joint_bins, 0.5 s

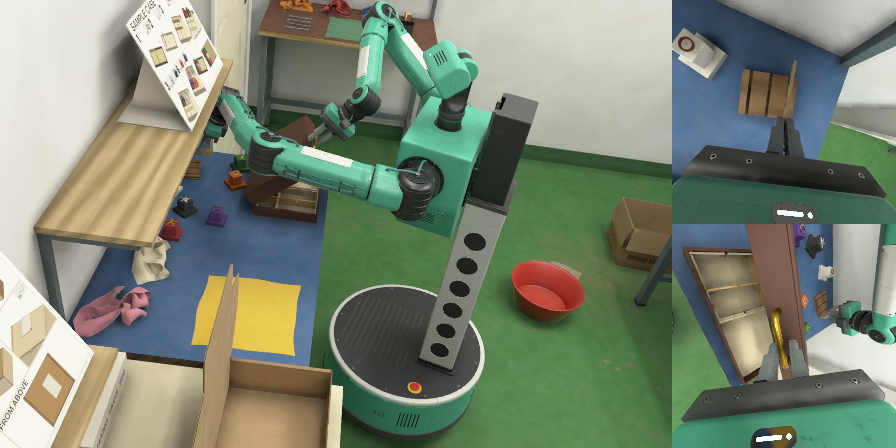R joints 124 18 -100 133 -108 75 13, 441 29 978, 63 21 -75, 71 24 66, 16. L joints 95 13 -99 60 78 -77 78, 806 86 852, 34 11 -93, 46 -88 6, 3. Torso joints 482. Base. Camera -142 1690 2007, 22 -76 -61, -92 -36 13

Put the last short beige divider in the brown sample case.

128 128 128 128 128 128 128 37 131 174 135 191 122 151 137 0 128 128 128 128
